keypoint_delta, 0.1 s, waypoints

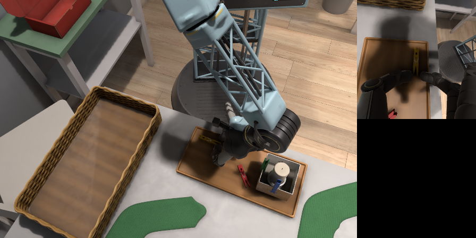R 55 869 402, -43 85 29, 43 -9 90, 15, tips 0 -21 158, 30 122 159, 0 18 160, -30 123 159. Camera 889, -7 87 49, 100 9 0

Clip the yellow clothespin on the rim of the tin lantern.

R500505500498501496502500504t500500500i500503497m500500500r500502499
